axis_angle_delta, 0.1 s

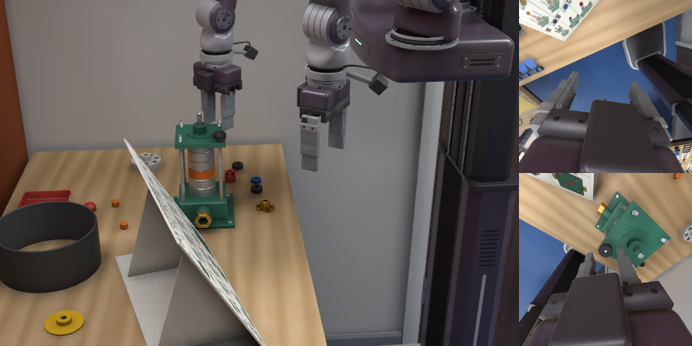R 429 3 247, 1 1 -100, 71 -71 0, 42. L 259 333 314, 0 0 -100, -57 -82 0, 94. Base. Camera 466 1516 855, -7 -90 -44, -100 8 -1

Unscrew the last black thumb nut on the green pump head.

right position: 0.0 0.0 -2.0; rotation: -0.46 0.88 0.16 0.1
left position: 0.0 0.0 0.0
base: 0.0 0.0 0.0
